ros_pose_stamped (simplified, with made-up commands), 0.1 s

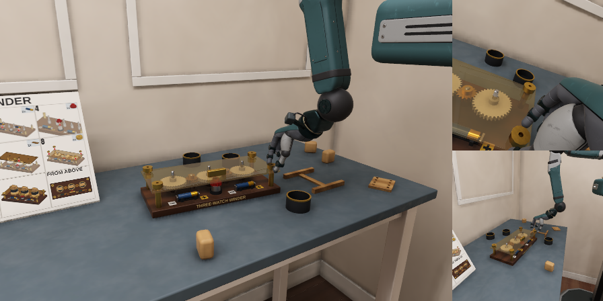R 478 86 84, 17 32 -93, 96 -26 8, 18, tips 15 23 124, 15 70 126, 6 43 74. Base. Camera -186 591 385, 84 -45 -31, -48 -88 1
pose: {position: {x: 0.4780, y: 0.0857, z: 0.0843}, orientation: {x: -0.777, y: -0.602, z: -0.167, w: 0.075}}
gripper: {position: 0.0183}
thumb: {thumb_x: 0.0148, thumb_y: 0.0233, thumb_z: 0.1245}
index: {index_x: 0.0153, index_y: 0.0699, index_z: 0.1259}
middle: {middle_x: 0.0062, middle_y: 0.0434, middle_z: 0.0739}
base: {forward: 0.0000, left: 0.0000, turn_left: 0.000}

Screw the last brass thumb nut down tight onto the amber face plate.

pose: {position: {x: 0.4774, y: 0.0864, z: 0.0848}, orientation: {x: -0.746, y: -0.650, z: -0.139, w: 0.038}}
gripper: {position: 0.0184}
thumb: {thumb_x: 0.0151, thumb_y: 0.0234, thumb_z: 0.1245}
index: {index_x: 0.0152, index_y: 0.0695, index_z: 0.1259}
middle: {middle_x: 0.0061, middle_y: 0.0436, middle_z: 0.0742}
